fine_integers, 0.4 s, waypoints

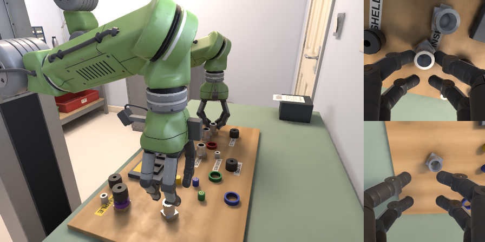R 594 -210 107, 0 0 -100, 2 100 0, 31, tips 18 -24 147, 18 23 147, -18 23 147, -18 -23 147. L 568 211 45, 0 0 -100, -97 -24 0, 20, tips 18 18 147, 18 -19 147, -18 -14 146, -18 14 146. Base. Camera 729 -501 374, -33 85 -40, 94 35 -2
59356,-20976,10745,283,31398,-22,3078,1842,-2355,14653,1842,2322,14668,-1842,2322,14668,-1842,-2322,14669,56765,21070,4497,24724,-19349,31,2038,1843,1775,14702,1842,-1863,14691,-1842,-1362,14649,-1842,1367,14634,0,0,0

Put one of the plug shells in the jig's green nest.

59342,-20988,10752,283,31404,-24,3069,1842,-2374,14679,1842,2313,14684,-1842,2313,14684,-1842,-2313,14684,56744,21087,5201,24726,-19317,42,261,1843,175,14002,1842,437,13791,-1842,402,13887,-1842,-385,13868,-42,21,-1
